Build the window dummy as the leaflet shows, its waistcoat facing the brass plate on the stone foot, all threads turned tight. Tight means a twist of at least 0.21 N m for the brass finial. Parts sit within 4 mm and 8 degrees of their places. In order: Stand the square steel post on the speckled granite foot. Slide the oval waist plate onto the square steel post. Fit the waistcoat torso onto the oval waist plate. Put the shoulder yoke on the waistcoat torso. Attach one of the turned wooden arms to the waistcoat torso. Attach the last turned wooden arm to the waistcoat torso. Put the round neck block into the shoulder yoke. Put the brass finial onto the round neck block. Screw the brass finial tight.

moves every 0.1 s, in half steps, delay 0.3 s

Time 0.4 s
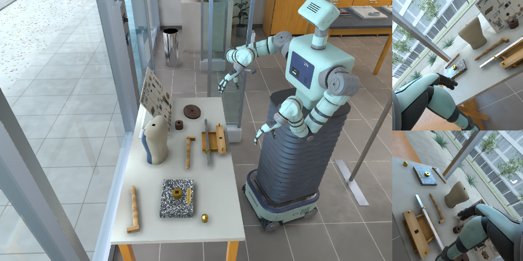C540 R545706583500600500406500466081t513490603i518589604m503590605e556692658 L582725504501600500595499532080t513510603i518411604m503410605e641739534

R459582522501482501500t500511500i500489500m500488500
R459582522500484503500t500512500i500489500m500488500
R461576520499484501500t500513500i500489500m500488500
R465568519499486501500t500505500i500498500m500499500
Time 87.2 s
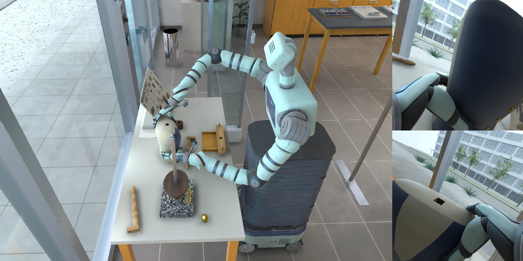C540 R459743553497593463407484468081t513479598i518595601m504589605e529677626 L468770532464534587592500539080t512515601i518408602m503411605e574761475

Rt500519505i500488504m500491501 Lt500495502m500499500
R504500499499500501500 Lt500494502i500504502m500502501
R504500499 Lt500487503i500509503m500506501
Rt500517504i500487504 Lt501482503i500513504m500510501
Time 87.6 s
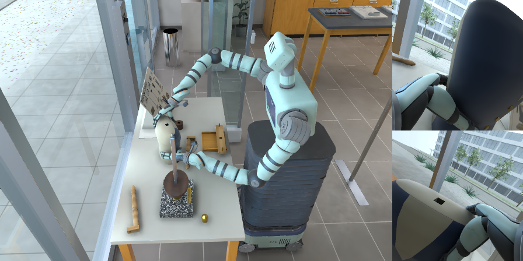C540 R459743553497593463407484468081t512483600i518594601m503590605e529676626 L468770532464534587592500539080t513511603i518406601m503410604e574761475

hold
Li500512504m500511502
Lt501484503
hold
Lt501483503m500509501
R501498499t499516504
R503492497 L501488501
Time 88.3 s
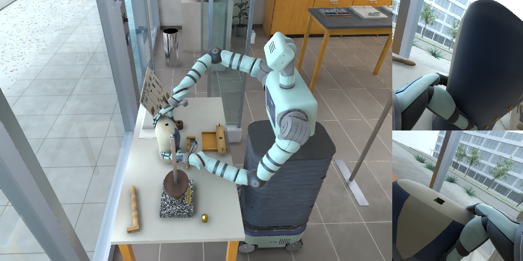C540 R459742553497593462407484468081t513484601i517594601m503591605e529676627 L468770532463534587592500539080t512508604i518408603m503410605e574761475

R503482497 L501478501
R504462499 L504458501500502500500e487492485
R510440498500502503500 L507438501500504500500e477484466
R516420498500506503500 L508418500500506500500e471478458
R520406497500508500500 L510406498500508500500t504483503i500511503
